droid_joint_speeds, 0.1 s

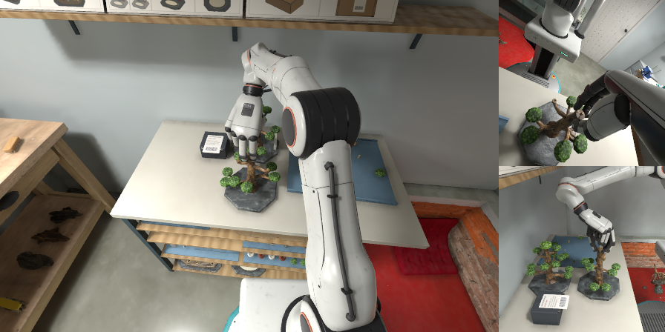R joints -13 38 69 -33 135 158, 562 168 226, 0 0 -100, -97 26 0, 18, tips 21 47 177, 34 86 179, 9 86 178, -15 61 79, -31 59 72. Torso joints 573. Base. Camera 19 160 786, 65 2 -76, 3 -100 0

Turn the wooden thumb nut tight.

[-0.31, 0.12, -0.20, -1.26, 0.70, -1.78, 0.85, -0.006, -0.019, 0.003, 0.003, 0.020, 0.004, 0.000, 0.015, 0.004, 0.000, 0.000, 0.000, 0.000, 0.000, 0.000, 0.000, 0.000, 0.000, 0.00]
